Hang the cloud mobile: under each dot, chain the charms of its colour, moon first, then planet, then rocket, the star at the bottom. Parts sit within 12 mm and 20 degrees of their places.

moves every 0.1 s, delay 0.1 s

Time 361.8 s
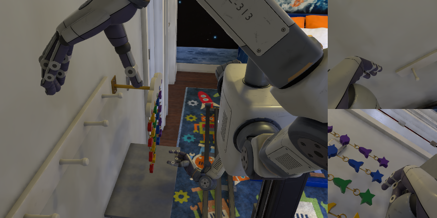C532 R509750529402486513513500599040t515509624i515585626m506543572r490541563l478540557e592696524 L476551349500600500600500500096t515512623i521394624m504394625r487393622l472396602e558557328

R511500465498500485500t500501500e517495492
R508500474498500489500l501500501e512497493
R505500487499500494500r500500501
R502500495500500498500
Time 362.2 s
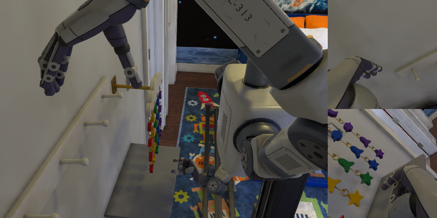C532 R513750515401507513513500599040t515509624i515584626m506543574r490541565l478540559e599693521 L476551348500600500600500500096t515512623i521394624m504394625r487393622l472396602e558557328

hold
R499500500
hold
hold
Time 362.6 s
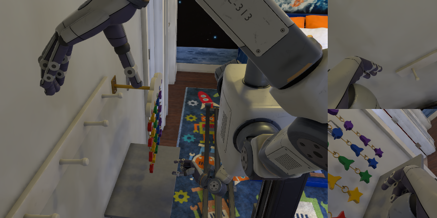C532 R514751514401509513513500599040t515509624i515584626m506543574r490541566l479540559e600693520 L476551349500600500600500500096t515512623i521394624m504394625r487393622l472396602e558557328

hold
hold
hold
hold
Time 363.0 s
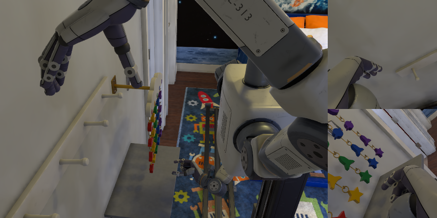C532 R514750514401509513513500599040t515509624i515584626m506543574r490541566l479540559e600693520 L476551349500600500600500500096t515512623i521394624m504394625r487393622l472396602e558557328

hold
hold
hold
hold
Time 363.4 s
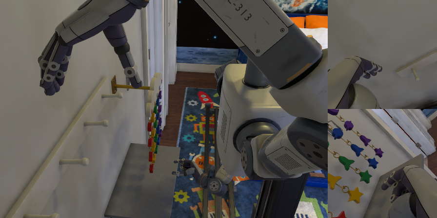C532 R514750514401509513513500599040t515509624i515584626m506543574r490541566l479540559e600693520 L476551349500600500600500500096t515512623i521394624m504394625r487393622l472396602e558557328

done
